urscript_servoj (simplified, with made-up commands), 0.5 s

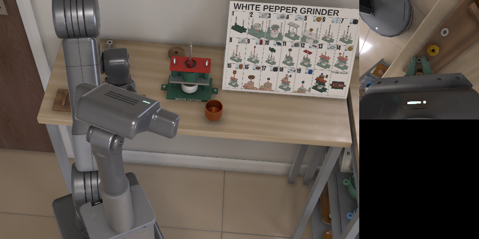R joints 19 37 110 0 34 56, 394 -182 22, 0 0 -100, 96 27 0, 14. Torso joints 467. Base. Camera -630 86 1372, 54 -25 -80, -41 -91 1
servoj([0.3261, 0.6371, 1.9175, -0.0031, 0.5870, 0.9707])
rq_move(222)
set_torso([0.467])
set_base([0.000, 0.000, 0.0000])

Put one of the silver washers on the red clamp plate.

servoj([0.3718, 0.5677, 1.8614, -0.0038, 0.7129, 0.9255])
rq_move(229)
